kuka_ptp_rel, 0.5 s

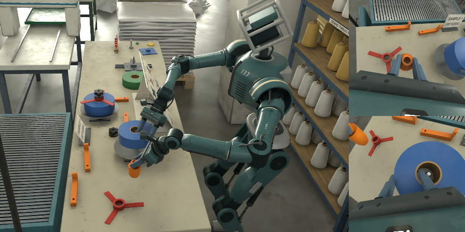R joints 81 4 -88 76 -122 57 42, 569 132 137, 48 40 -78, 61 -79 -2, 60. L joints 68 64 -67 87 -98 48 -2, 617 355 171, 65 -27 -71, -38 -92 0, 29. Torso joints 401. Base. Camera 683 1531 1139, -15 -83 -54, -99 14 6

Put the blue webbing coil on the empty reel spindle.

R: PTP_REL {A1 -3.46, A2 -0.45, A3 -1.85, A4 -1.84, A5 -3.14, A6 -3.18, A7 0.58}
R: GRIP(50.0)
L: GRIP(19.8)
